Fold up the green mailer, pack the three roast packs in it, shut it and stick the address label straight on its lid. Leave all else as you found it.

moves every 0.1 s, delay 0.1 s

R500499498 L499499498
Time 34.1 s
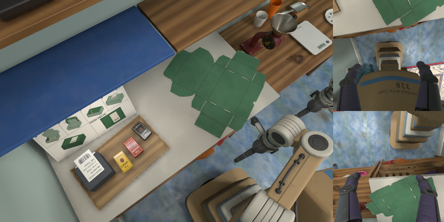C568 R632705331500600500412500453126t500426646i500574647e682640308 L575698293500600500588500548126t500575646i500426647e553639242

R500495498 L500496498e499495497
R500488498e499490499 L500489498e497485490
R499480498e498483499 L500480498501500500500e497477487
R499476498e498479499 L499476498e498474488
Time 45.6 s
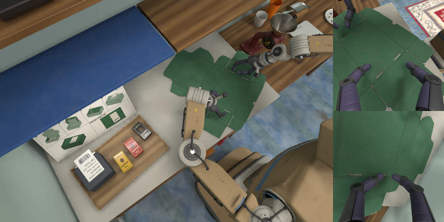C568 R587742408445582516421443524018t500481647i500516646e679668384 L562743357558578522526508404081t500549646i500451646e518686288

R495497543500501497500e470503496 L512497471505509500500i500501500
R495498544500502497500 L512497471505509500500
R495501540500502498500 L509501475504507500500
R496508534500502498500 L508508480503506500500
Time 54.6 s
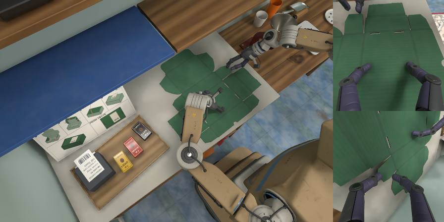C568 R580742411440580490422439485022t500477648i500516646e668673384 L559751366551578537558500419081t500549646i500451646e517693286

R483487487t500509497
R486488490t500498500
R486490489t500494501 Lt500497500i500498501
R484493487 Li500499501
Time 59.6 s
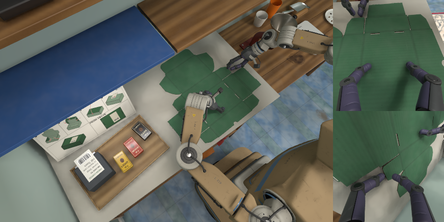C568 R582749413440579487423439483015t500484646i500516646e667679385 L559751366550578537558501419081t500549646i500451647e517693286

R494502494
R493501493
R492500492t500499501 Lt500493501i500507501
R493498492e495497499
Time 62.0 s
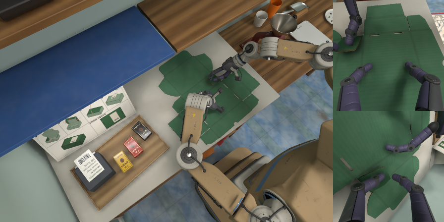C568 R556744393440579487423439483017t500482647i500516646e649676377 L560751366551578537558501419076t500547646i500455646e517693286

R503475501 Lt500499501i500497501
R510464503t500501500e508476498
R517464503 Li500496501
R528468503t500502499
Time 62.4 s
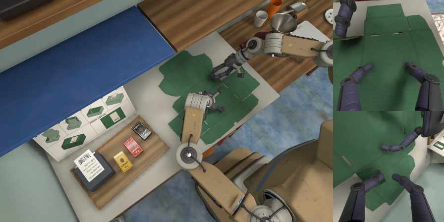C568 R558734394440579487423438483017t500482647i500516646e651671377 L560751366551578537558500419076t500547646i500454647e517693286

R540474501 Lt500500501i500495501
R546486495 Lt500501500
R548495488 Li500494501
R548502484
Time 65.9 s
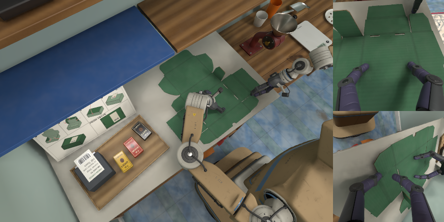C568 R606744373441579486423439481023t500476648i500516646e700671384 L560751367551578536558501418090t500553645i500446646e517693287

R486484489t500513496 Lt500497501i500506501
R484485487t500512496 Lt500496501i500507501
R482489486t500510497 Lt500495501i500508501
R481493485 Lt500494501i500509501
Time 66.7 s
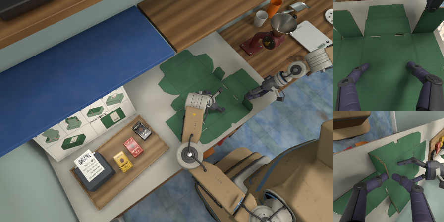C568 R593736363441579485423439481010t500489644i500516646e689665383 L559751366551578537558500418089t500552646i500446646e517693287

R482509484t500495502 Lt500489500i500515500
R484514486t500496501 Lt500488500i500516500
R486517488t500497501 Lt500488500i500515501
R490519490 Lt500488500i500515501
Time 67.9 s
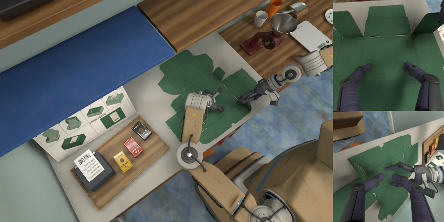C568 R583728357440579485424438481016t500483646i500516646e678659380 L560751367551578537558500418076t500545646i500453647e517693287

R500495501 Lt500495500
hold
Lt500496500
R500499499 Li500511500
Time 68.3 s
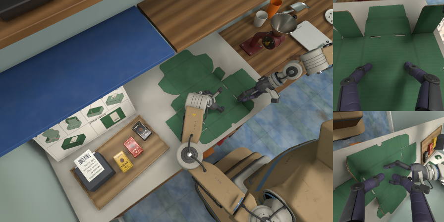C568 R583727358440579485424438481016t500483646i500516646e678658380 L560751367551578537558501419076t500546646i500453647e517693287

Lt500497500
R497500501496505498500t500488500i500513500 L496500492t500486500i500515500
R492502505489512495500t500476500i500525500 L485484485t500487500i500513500
R488503507484517492500t500470500i500530500 L476468480500500501500t500488500i500512500
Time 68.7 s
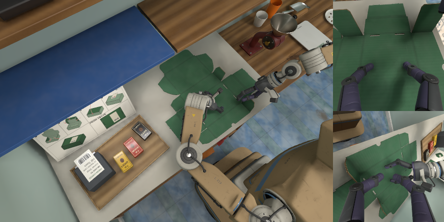C568 R582728359441579484421439488027t500477646i500521647e677659380 L558750365550579536558500419060t500538646i500461647e517693286

R487503507483518492500t500479500 L472460479501501501500t500488500i500512500
R488503507483518492500 L468465482503504504500t500488500i500512500
R487503509482519492500 L462470486507509508500t500488500i500512500
R487504509482519492500e481508499 L457478490511514511500t500499500i500502500
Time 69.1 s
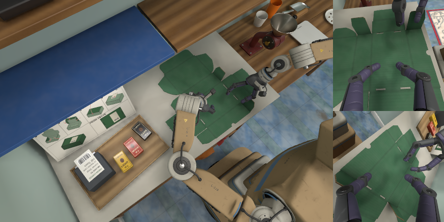C568 R577729362446582478416452525078t500452646i500547647e671662381 L544735358548579538555507417032t500523646i500475647e510685278

R488504508483518492500 L454483492513516512500t500489496i500516494
R487504508483519492500 L454487493514517514500t500496500i500505500
R487505508483519492500 L455491494514518515500
R486506508482519492500 L460498496514519516500t500499500i500502500
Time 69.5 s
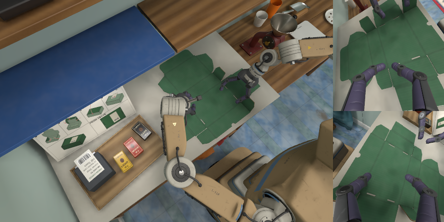C568 R570732367450581470425477562079t500451646i500547647e661667380 L522729355542580543526535410015t500516645i500484646e507676271

R484508506482519492500 L467507498514519517500t500487495i500519492e498496496
R480515500486515494500 L475516499514519518500t500501500i500500501e496501493
R476524491492510496500e470530493 L480521499514519518500t500504502e494509493
R480530488496506498500e474533493 L483526499514518518500i500490504e493515491
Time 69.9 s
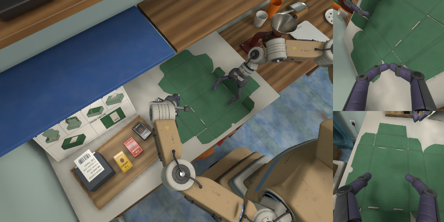C568 R561739367451579464439499580079t500451646i500547647e650676378 L509735355535580549488555418008t500514645i500489645e505676268

R491532493 L485528500513518518500
R499527497 L491521501510514514500
R503518500 L497509500505506507500
R503511500
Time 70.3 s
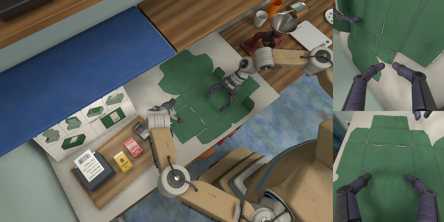C568 R558750365451579464441501581079t500451646i500547647e647684377 L504744355530579553463561430015t500516646i500484647e503680265

R502508499
R502509499 L502499500500500500500
hold
Ri500502501
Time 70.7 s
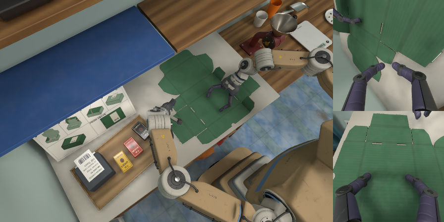C568 R558751365450578464441500581079t500451646i500547646e648686378 L504744355530579554462561431016t500516646i500484647e503681264

hold
L501499499
Rt500501501i500503501 L502503500
R502510499 L503510501
L505513503
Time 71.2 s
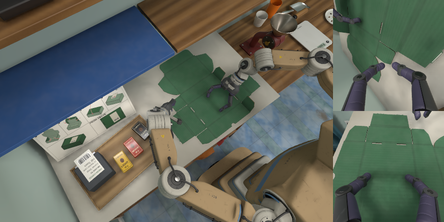C568 R558751365450578464441500581079t500451646i500547646e648686378 L504745355530579554462561431016t500516646i500484647e503681265

L506511503
Ri500504502 L507507504
Rt500502501 L508503505
Ri500505502 L508501505t500502501
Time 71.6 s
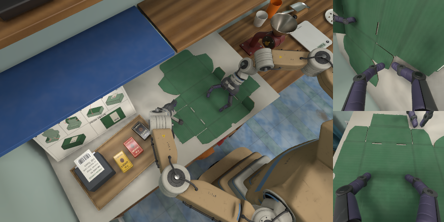C568 R558751365450578463441500581079t500451646i500547646e647686378 L506750357530579554462561431014t500515645i500484647e503684266

Ri500505501 L508500505t500503501
R502511498t500502500 L508498504
Ri500506501 L508496504t500503501
L508493503
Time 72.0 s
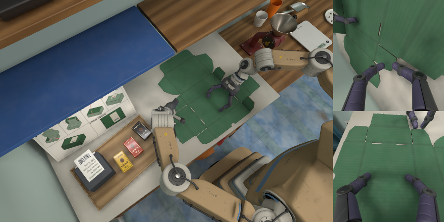C568 R558751365449578464441499581079t500451646i500547647e648686378 L507750358529579554462561430016t500517645i500484647e504684267

L508491503t500500501
Ri500507501 L509488503t500496500
Rt500503501 L511485504t500494499
Ri500508501 L513484505t500491498
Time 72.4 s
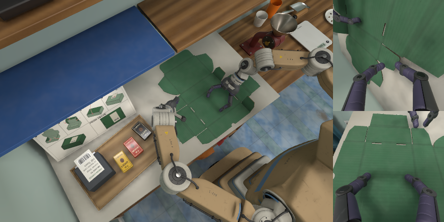C568 R558751365449578464441499581079t500451646i500546647e648686378 L508746359529579554462561430023t500524648i500484647e504682268

L516483508t500489498
Rt500503500i500508500 L519484510t500488497
Ri500508500 L522487512t500487497
Ri500508500 L523491513t500490497
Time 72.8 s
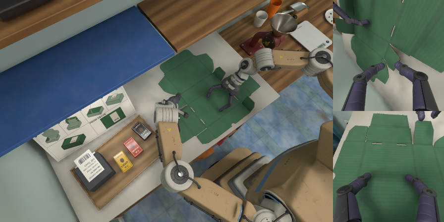C568 R558751365450578464441499581080t500451646i500547647e648686378 L511739361528580554461561430019t500520647i500484647e506678270

L521495514
L519497514t500503502
L519496513t500504502
Ri500508501 L520500513t500505502
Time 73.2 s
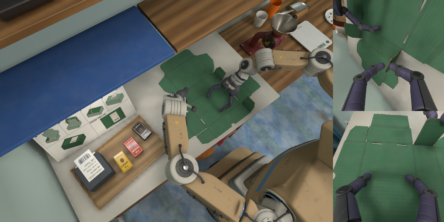C568 R558751365449578464441500581080t500451646i500548646e648686378 L520736368530579553462561431009t500510644i500484647e510677276

Rt500503501 L520505514t500505502
L520509514t500504501
L518513512t500503501e508505512
L515517509
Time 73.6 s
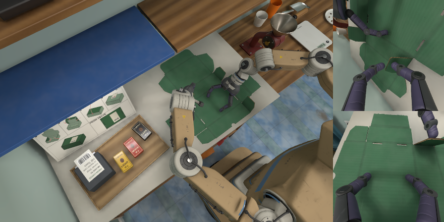C568 R558751365449578464441500581080t500451646i500548646e648686378 L528738373530579553462561431014t500515646i500484647e512679280

L511519507t500502500
L506507504
Ri500508501 L501484500
Ri500509501 L497468494
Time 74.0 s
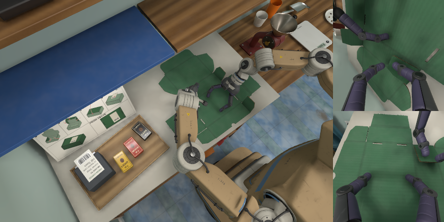C568 R558751365449578464441500581080t500451646i500548646e648686378 L533745376530579553462561431017t500517646i500484647e515682283

L494463489
L491466480t500499500
L488472469
L489480458
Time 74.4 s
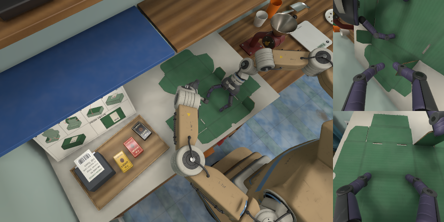C568 R558751365449578464441499581080t500451646i500548647e648686378 L530731372529579554462561431017t500518646i500484647e512674278

L494491452
L499499449e479503455
Rt500503500i500509500 L503504449e482505454
L505507450e486508456
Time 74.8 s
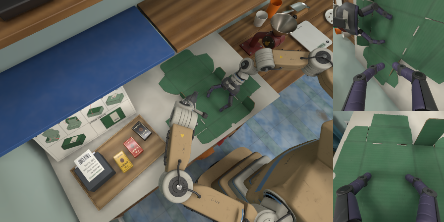C568 R558751365449578464441499581080t500451646i500548647e648686378 L527726352529579554462562431016t500517646i500484647e502673259

L505508449e489509455
Ri500509500 L505512451e493510457
L506518454
L507527460
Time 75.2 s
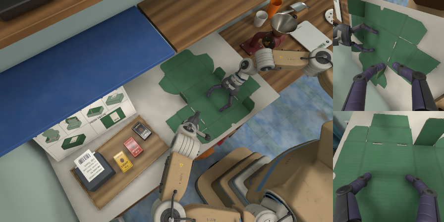C568 R558751365449578464441499581080t500452646i500548646e648686378 L529729331529579555462562431016t500517646i500484647e497677240

L507535471
L505531482
L503516492
Rt500502501 L502505497
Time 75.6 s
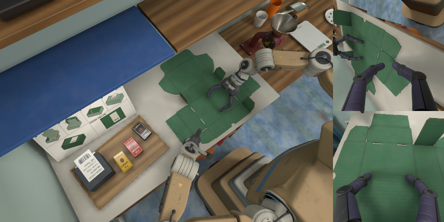C568 R558751365449578464441500581080t500452646i500548646e648686378 L531743318530579554462562431016t500517646i500484647e497684228

hold
hold
L500499500
Ri500509501
L501503501
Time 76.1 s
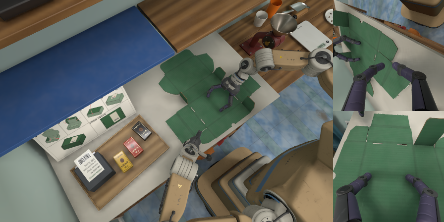C568 R558751365450578463441500581080t500452646i500548646e648686378 L531744317530579554462561431016t500517646i500484647e497685227

L503511503500501500500
L504514504
L505511504
L506507504
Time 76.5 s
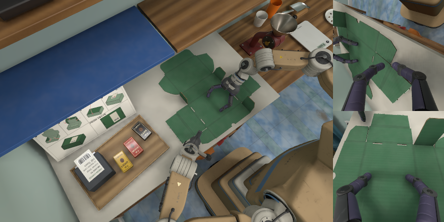C568 R558751365449578464441500581080t500452646i500548647e648686378 L532748318530579553461561431016t500517646i500484647e496687229

Rt500502500 L508503505
L509501505
L508500505
L508499505t500502501
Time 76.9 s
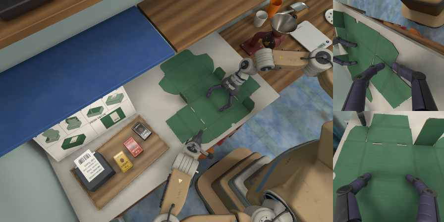C568 R558751365449578464441499581080t500452646i500548647e648686378 L535750320530579553461561431014t500515645i500484647e496688232

Ri500510500 L508497504
L508494504t500500501
L508492504
L508489503t500495499
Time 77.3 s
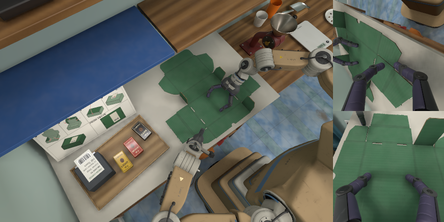C568 R558751365450578464441499581080t500452646i500548647e648686378 L535748321529580553461561431021t500521647i500484647e496687234

L510485504t500492498
Rt500501501 L511483506t500490497e501489507
L513483508t500488497
Ri500507500 L515484510t500486496
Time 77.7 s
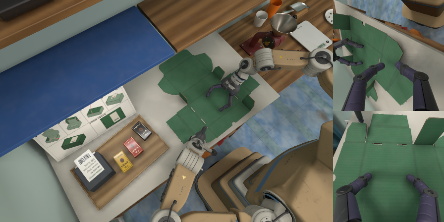C568 R558751365450578464441499581080t500453646i500550646e648686378 L537743322529580553461560431024t500524648i500484647e496683235

Rt500498501 L517486512t500486496
Rt500501501i500497501 L515487511t500498500
Rt500506500i500488501 L515489509t500504501
Rt500510500i500481500 L517493511t500505502
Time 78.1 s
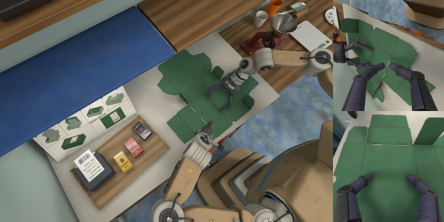C568 R558751365450578463441500580081t500454646i500551646e647686378 L544737327530579553461561431011t500512645i500484647e497679243

Rt500512499i500479499 L519496513
Rt500511500i500481500 L520501513
Rt500508500i500485500 L520505513t500501500
Rt500504500i500492500 L519509513
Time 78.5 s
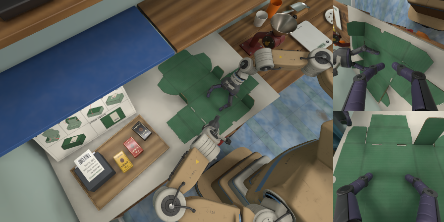C568 R558751365450578463441500581074t500455646i500545646e647686378 L551736332530579553461561431015t500516646i500484647e499678251

Rt500502500i500495500 L518513511
Rt500501501i500497501 L515517509
Rt500500501i500498501 L511518507
Ri500499501 L507506504e502502507
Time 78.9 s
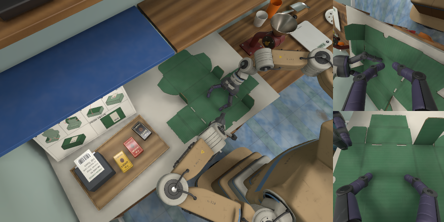C568 R558751365450578463441500581074t500454645i500545646e647686378 L559742337530579553461561431016t500517646i500484647e501681261

Rt500499500i500500501 L501482500e502485499
Ri500501501 L498466493500502503500
Rt500498500 L499465486498506510500
L501472482497510515500
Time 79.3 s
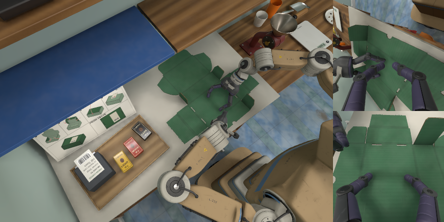C568 R558751365450578463441500581074t500454645i500545646e647686378 L560737337529579553460561432016t500517646i500484647e502676261

Rt500498501 L503482479496513519500
Ri500502501 L503491476494514521500
L502498473492514522500
L499510471490511520500e521476516
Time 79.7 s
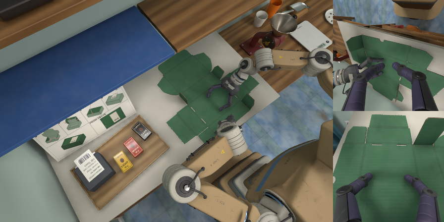C568 R558751365450578463441500581074t500454645i500545646e647686378 L560729328516588545434543438016t500517646i500484647e508662264

L496525469488507516500e521481517
L496527475489503511500e515491516
L497516486493501506500e509497511
L499505495
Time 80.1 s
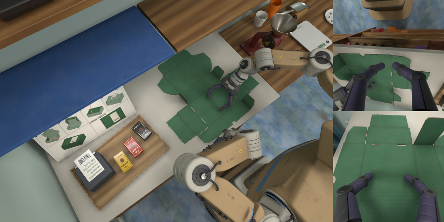C568 R558751365450578463441500581074t500455646i500545646e647686378 L558738316498595530420517442016t500517646i500484647e516654270

L500500498
hold
hold
hold
L492496501502496495500
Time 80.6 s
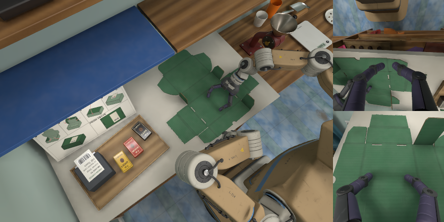C568 R558751365450578463441500581074t500455646i500545646e647686378 L558739315497596528420514442016t500517646i500484647e517654271

L484493503505492489500
L480492503507491487500
L480492503507491487500
L480492503506491487500
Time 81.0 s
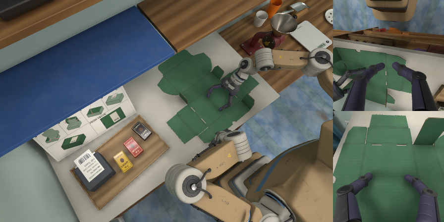C568 R558751365450578463441500581074t500455646i500545646e647686378 L552737316506594533428527436016t500517646i500484647e508659260

L481492503506490487500
L481493503507490487500
L480495503507490487500
L479498503507491487500
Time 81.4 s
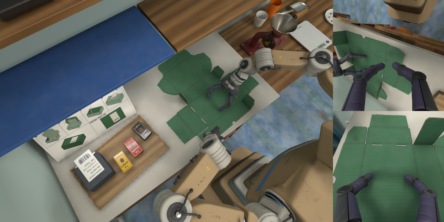C568 R558751365450578463441500581074t500455646i500545646e647686378 L544734318519588544445546430016t500517646i500484647e500668244

L480504502506492488500
L483521498504493492500
L486534495503496495500
L494531497
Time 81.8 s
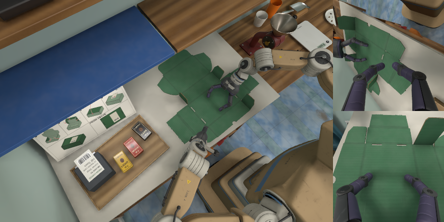C568 R558751365450578463441500581074t500455646i500545646e647686378 L536738319527580553463560429016t500517646i500484647e497679231

L501522500
L506514503e500503508
L507509504500499500500
L507505505
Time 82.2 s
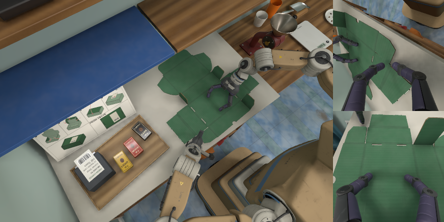C568 R558751365450578463441500581074t500455646i500545646e647686378 L535749319528579555465562430016t500517646i500484647e496684230

L508502505
L508500505
L508499505t500503501
L508497504
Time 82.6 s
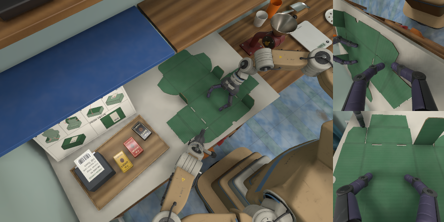C568 R558751365450578463441500581074t500455646i500545646e647685378 L537750321527579555465562429015t500515645i500484647e496684234

L508494504t500502502
L508492503
L508490503
L509487504t500495499
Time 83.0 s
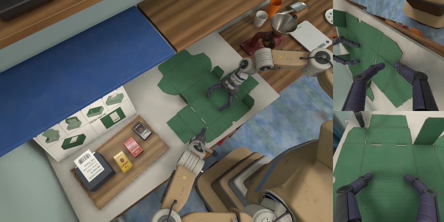C568 R558751365450578463441500580074t500454645i500545646e647685378 L538748322527579555465561429021t500522648i500484647e496683235

L510484505t500492498
L512483507t500490497
L514484510t500488497
L517485512t500487496
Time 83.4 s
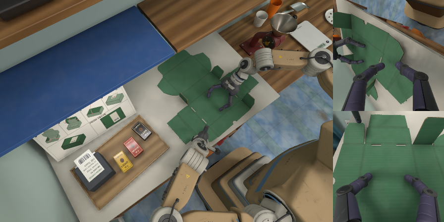C568 R558751365450578463441500581075t500454645i500545646e648685378 L539742323527579555465561429024t500524648i500484647e497680237

L517487514t500486496
L519490516t500487497
L519494516e504492520
L519497515t500501502
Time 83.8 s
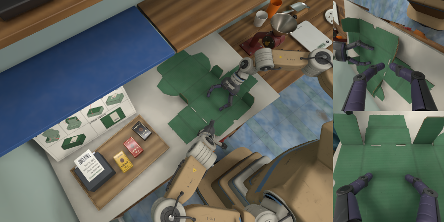C568 R558751366450578463441500581076t500454646i500547646e647686378 L546736328527579555465561429007t500508642i500484647e498676244

L520498515t500503502
L520502514t500504502
L519506513t500505501
L518511513t500505501
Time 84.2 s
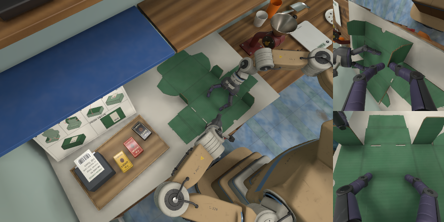C568 R558751366450578463441500581076t500454646i500546646e647685378 L554737334528579555465561429010t500511645i500484647e500673254

L516516512t500505501
L513518509t500504501
L509515506t500504501
L503495501
